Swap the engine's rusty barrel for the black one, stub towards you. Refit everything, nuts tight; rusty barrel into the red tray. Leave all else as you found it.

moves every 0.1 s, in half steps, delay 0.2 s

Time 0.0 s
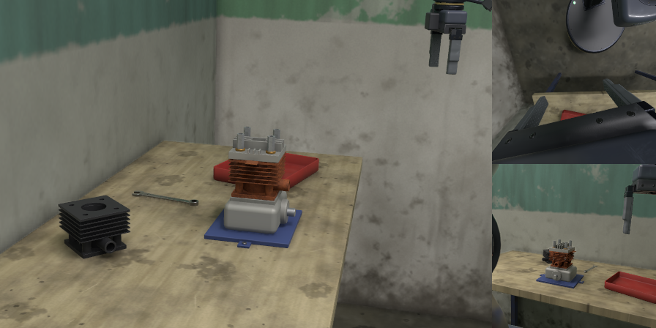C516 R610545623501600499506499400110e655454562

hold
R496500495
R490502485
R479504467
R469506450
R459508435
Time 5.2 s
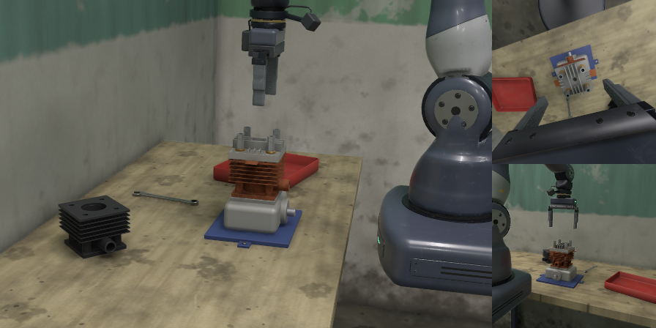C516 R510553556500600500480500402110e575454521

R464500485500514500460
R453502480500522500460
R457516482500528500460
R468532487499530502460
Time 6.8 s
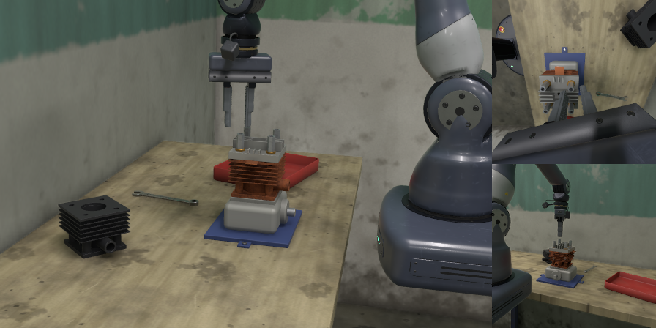C516 R498564551500600500400500499026e561457525

R501500498498606499500
R502500501499606502500
R502498501499606502500
R502498501500606500500
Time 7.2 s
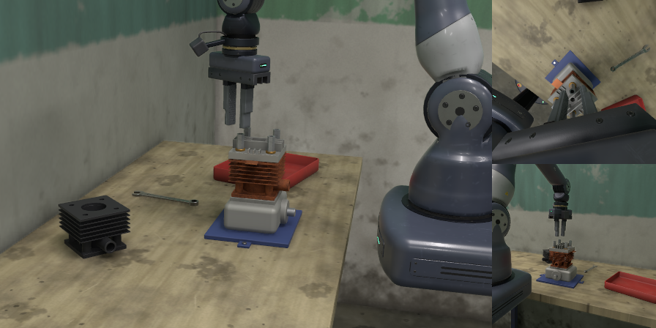C516 R497564551500600500430500572026e561457525

R500500500500604500500
R500500500500598500500
R503500499500560500500
R502498501500522500500
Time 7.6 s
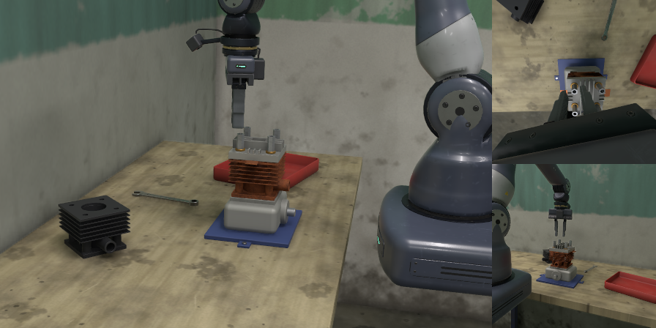C516 R497564551500600500502500600026e561457525

R500498500
hold
hold
hold
hold
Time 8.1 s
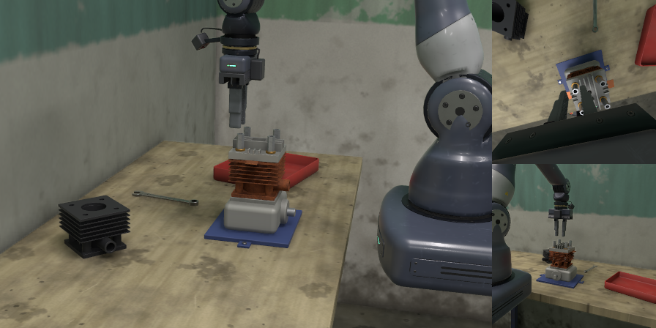C516 R497564551500600500520500598026e561457525

hold
hold
R504500501
hold
R502498501
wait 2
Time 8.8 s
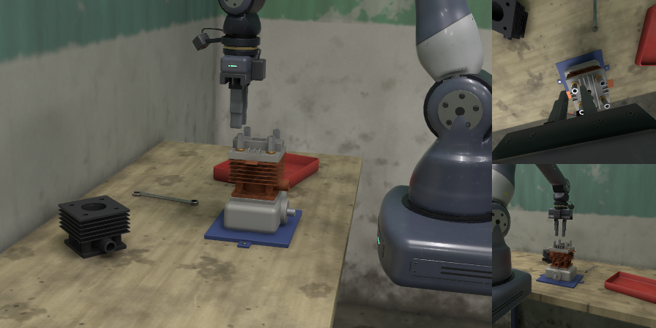C516 R498564551500600500520500598026e561457525

R506508499499500502500
R510516500497500501500
R509522501
R504526501
R500522500
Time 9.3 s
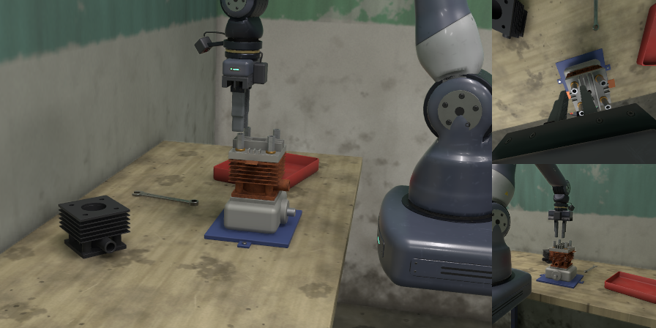C516 R499567551500600499520501598026e561457525

R500516500
R502508501
R503502499
hold
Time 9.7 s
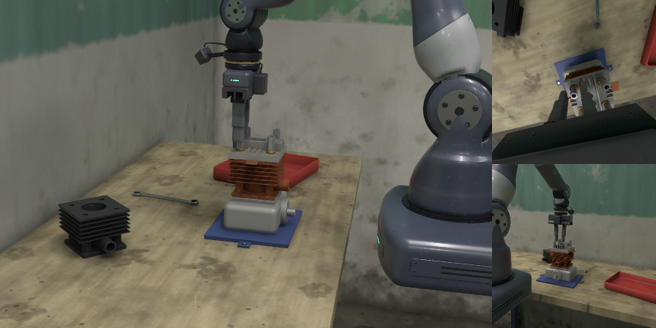C516 R499571551500600499520501598026e558458526

R500500500500500500474
hold
hold
R503498499
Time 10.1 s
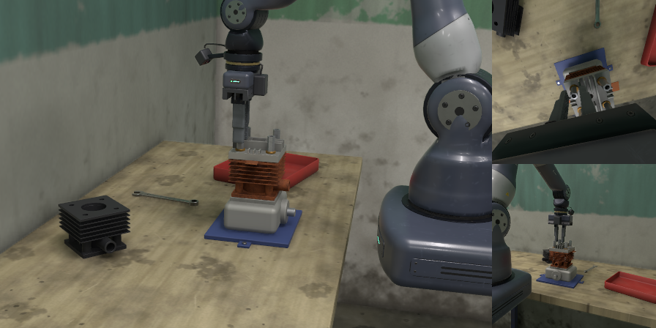C516 R499571551500600499520501598019e558459526

hold
hold
R503498499500498500500
R502498501500490500500
R502498501500482500500
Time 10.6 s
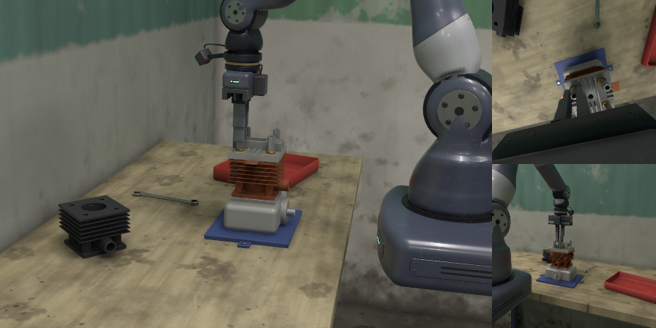C516 R499571551500600499520501598011e558459526

R502498501500478500500
R502498501500476500500
R502498501500476500500
R502498501500478500500
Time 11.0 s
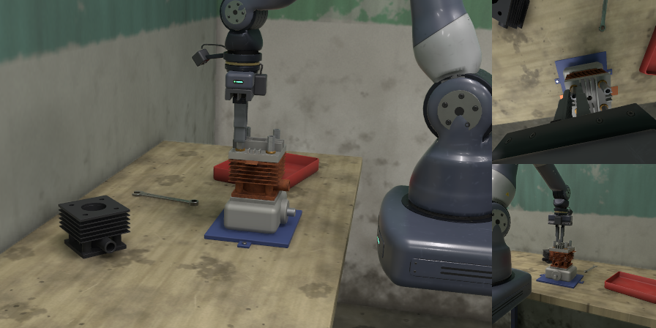C516 R499571551500600499505501600011e558459526

R502498501500486500500
hold
hold
R502498501502474501500
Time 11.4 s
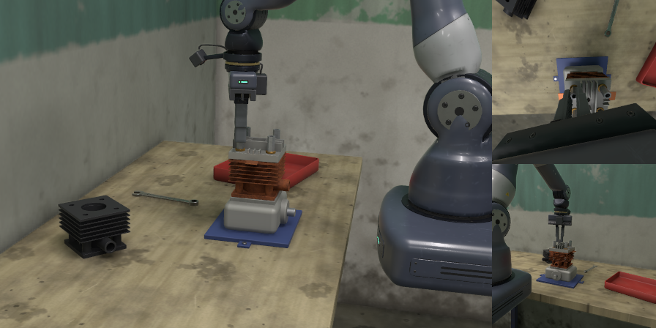C516 R499571551501600499494501600011e558459526

R502498501502444501500
R502498501500418500500
R502498501500400500500
R502498501502392501500
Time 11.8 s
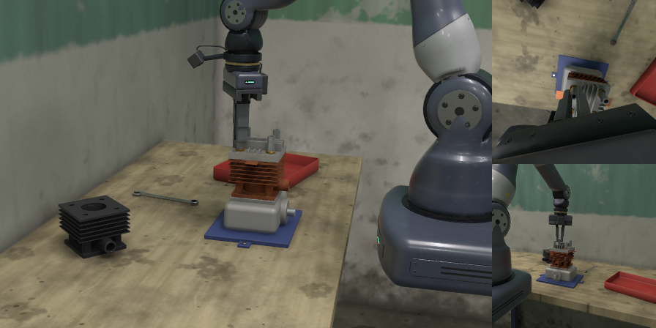C516 R499571551501600499466501594011e558459526

R502498501501390503500
R502498501501390503500
R502498501502392501500
R502498501502392501500
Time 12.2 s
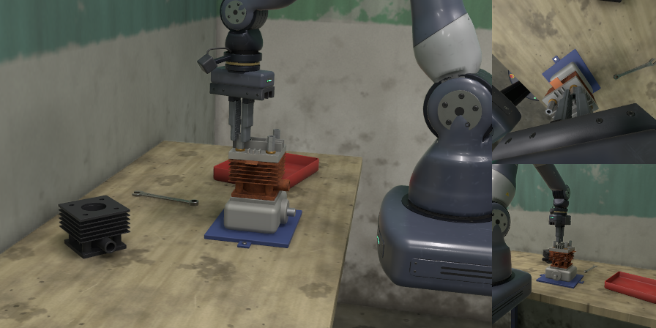C516 R499571551500600499405501531011e558459526

R502498501502390501500
R501498503502392501500
R501498503501390503500
R501498503501392503500
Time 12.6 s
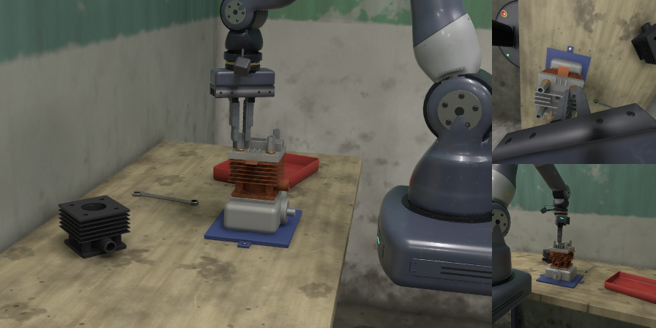C516 R499571551501600499408500460011e558459526

R501498503501392503500
R499498502501392503500
R499498502501390503500
R500498500501390503500
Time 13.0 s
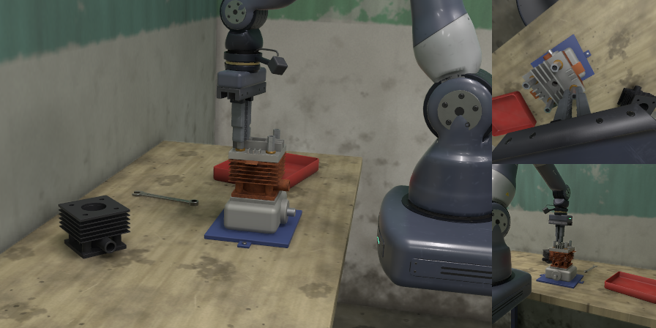C516 R499571551501600499466499406011e558459526

R500498500501390503500
R500498500501390503500
R500498500501392503500
R500498500499392502500
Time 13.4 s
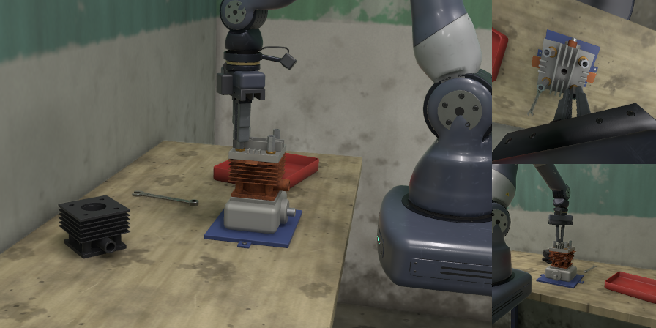C516 R499571551501600499546499411011e558459526

R500498500499392502500
R500498500499392502500
R500498500499392502500
R500498500499392502500
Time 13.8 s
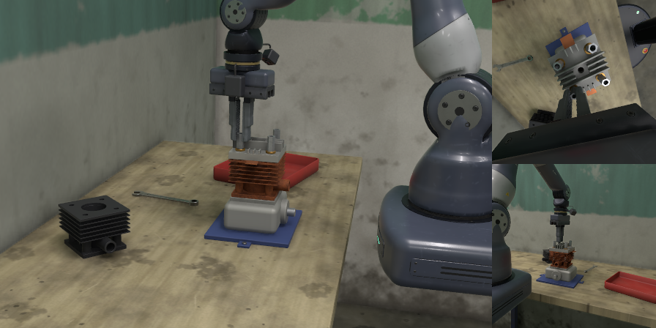C516 R499571551501600500597499474011e558459526

R501498498499392502500
R501498498499390502500
R501498498499396502500
R503498499499432502500
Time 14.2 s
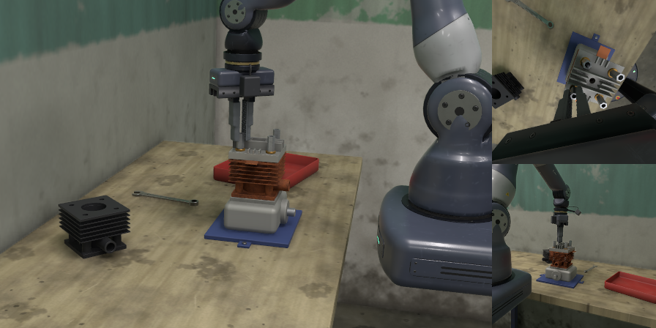C516 R499571551501600500585499553011e558459526

R503498499499468502510
R503498499499488502500
hold
hold
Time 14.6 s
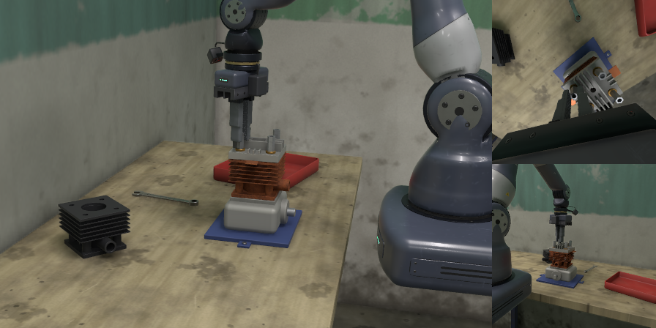C516 R499571551501600499554500584019e558458526

hold
hold
R500500500500546500500
R500500500500590500500
R502500501500604500500
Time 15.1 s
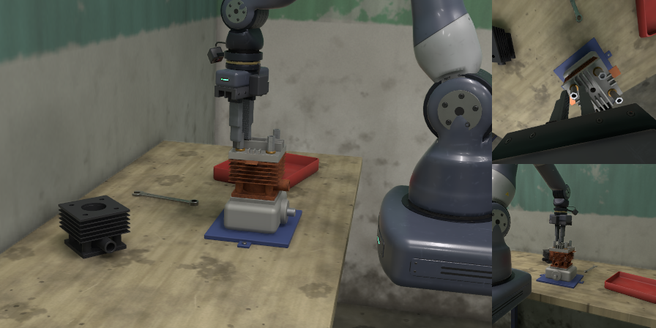C516 R499571551500600499558501581021e559458526

R502498501498606499500
R500498500498606499500
R500500500500606500500
R502500501500606500500
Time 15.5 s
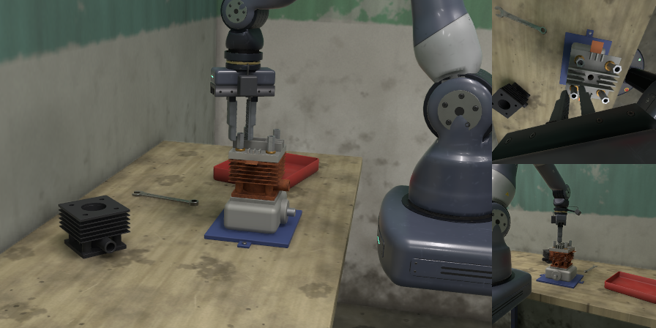C516 R499571551500600499599500516021e559458526

R503498499498606499500
R500498500498606499500
R500500500500606500500
R502500501500606500500
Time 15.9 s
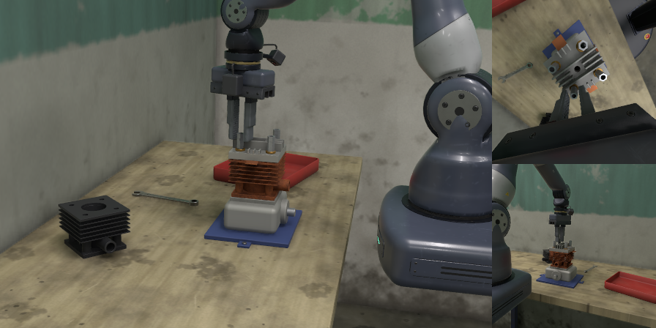C516 R499571551500600499580499440021e559458526

R503498499498608499500
R502500501498606499500
R500500500500606500500
R500500500500606500500
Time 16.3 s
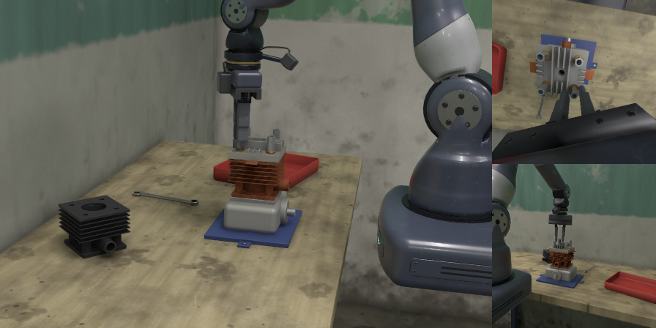C516 R499571551500600499513499401021e559458526

R501498498498606499500
R502498501498606499500
R502500501500608500500
R502500501500608500500
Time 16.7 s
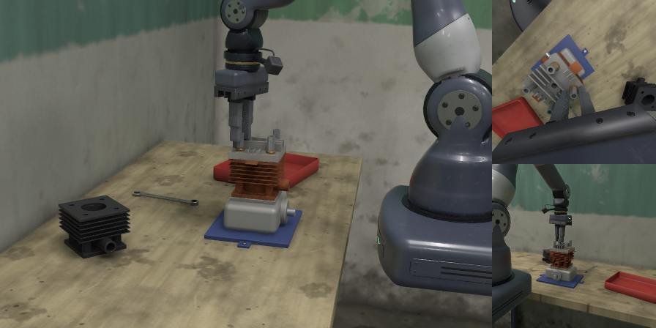C516 R499571551501600499438500422021e558458526

R500500500500606500500
R500498500500606500500
R501498498500606500500
R502500501497608501500
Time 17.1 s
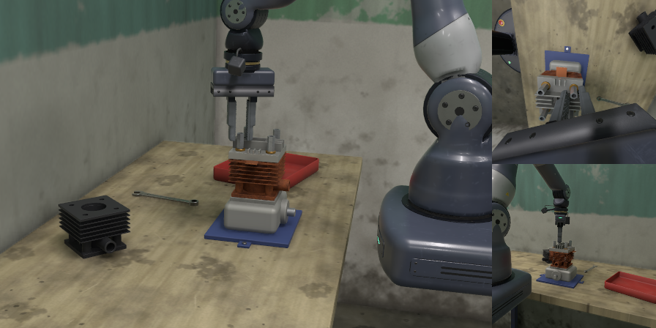C516 R499571551500600500400500491021e558458526

R502500501497608501500
R502500501500606500500
R501498498501598498500
R500498500500562500500
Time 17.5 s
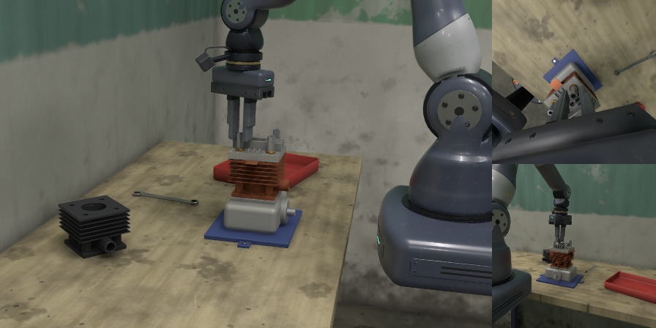C516 R499571551500600499425501566021e558458526

hold
R502500501
R503500499500500500479
hold
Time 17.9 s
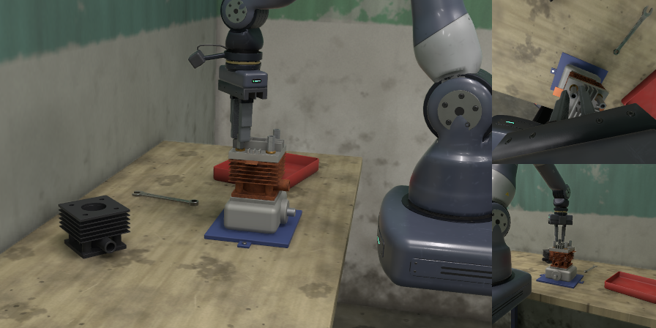C516 R499571551500600499454501589021e559458526

hold
hold
R500500500500492500500
R500500500500456500500
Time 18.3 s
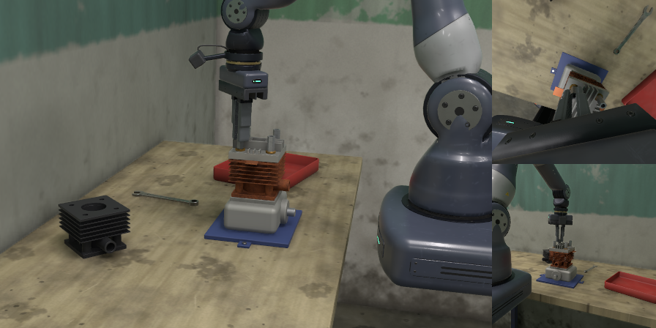C516 R499571551500600499455501589011e559458526

R500500500500416500500
R500500500500398500500
R500500500502396501500
R500500500502396501500
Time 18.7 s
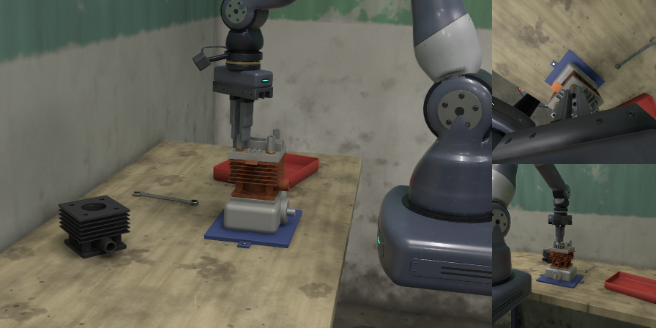C516 R499571551500600499421501562011e558458526

R500500500502394501500
R500500500502394501500
R500500500502396501500
R502500501502394501500
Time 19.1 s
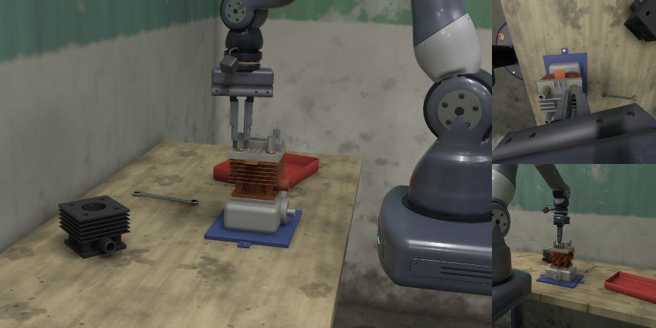C516 R499571551501600499401500487011e558458526

R502500501501396503500
R502500501501396503500
R502500501502394501500
R502500501502394501500
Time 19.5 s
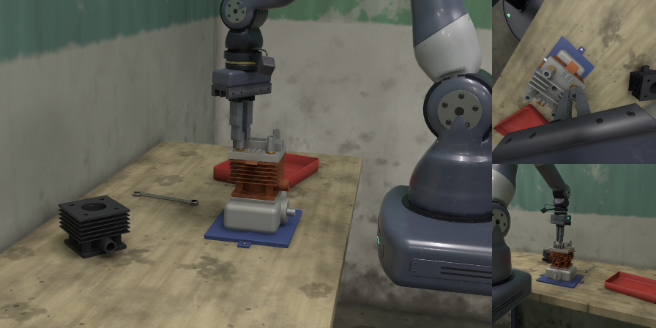C516 R499571551500600499439500421011e558458526

R502500501502396501500
R502500501502394501500
R502500501502394501500
R502500501501394503500
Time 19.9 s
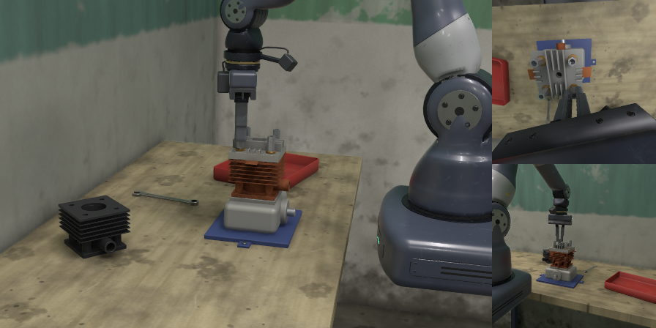C516 R499571551501600499524499403011e558458526

R502500501499396502500
R502500501502394501500
R502498501502394501500
R502498501502394501500
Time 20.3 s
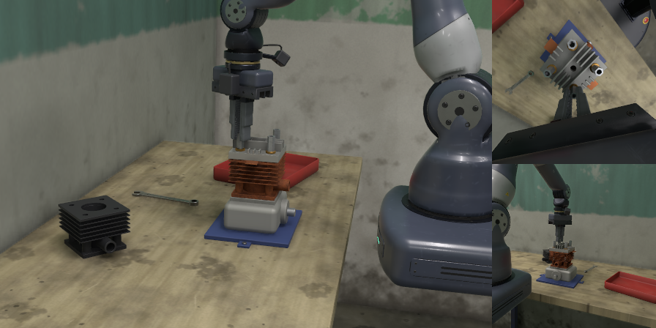C516 R499571551500600499581499441011e558458526

R502498501502396501500
R502500501502396501500
R502500501501394503500
R502500501501396503500
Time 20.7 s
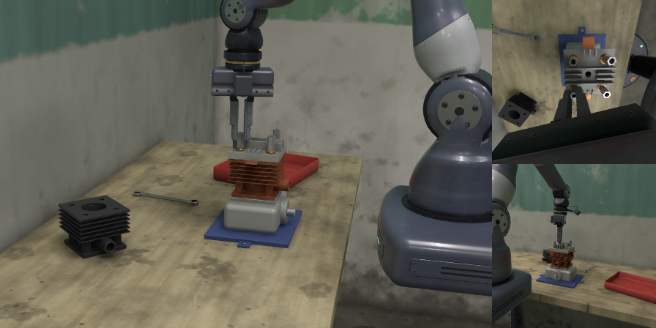C516 R499571551501600499596499527011e558458526

R502500501501402503500
R502500501502434501500
R500500500502468501510
hold
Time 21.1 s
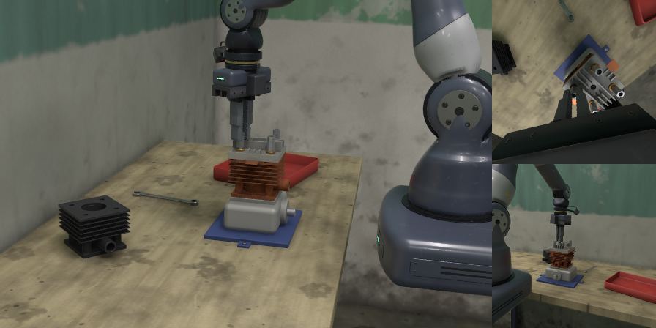C516 R499571551501600499561500579011e558458526

R502500501499498502500
R502498501
hold
hold
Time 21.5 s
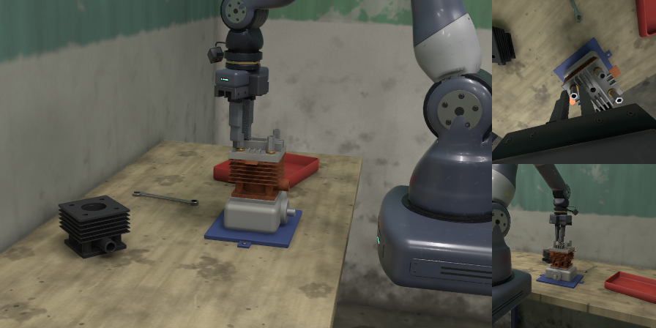C516 R499571551500600499554501584021e559458526

hold
R500500500500544500500
R500500500500588500500
R502500501501606498500
R503498499498608499500
